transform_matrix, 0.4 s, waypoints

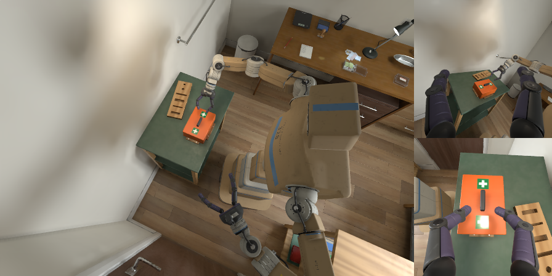R 511 -250 983, 15 63 -77, 97 -22 1, 44, tips 0 -30 146, 0 30 146. L 358 258 1305, 65 -75 -7, -68 -63 37, 126, tips 0 75 146, 0 -74 147. Base. Camera 404 352 2075, 4 -35 -94, -98 -20 4
right matrix: 0.166 0.975 0.150 0.511 0.748 -0.224 0.625 -0.250 0.643 0.008 -0.766 0.983; gripper: 0.044; thumb: 0.000 -0.030 0.146; index: 0.000 0.030 0.146
left matrix: 0.320 -0.685 0.655 0.358 0.193 -0.630 -0.753 0.258 0.928 0.367 -0.069 1.305; gripper: 0.126; thumb: 0.000 0.075 0.146; index: 0.000 -0.074 0.147
base: 0.000 0.000 0.000

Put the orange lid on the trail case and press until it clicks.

done
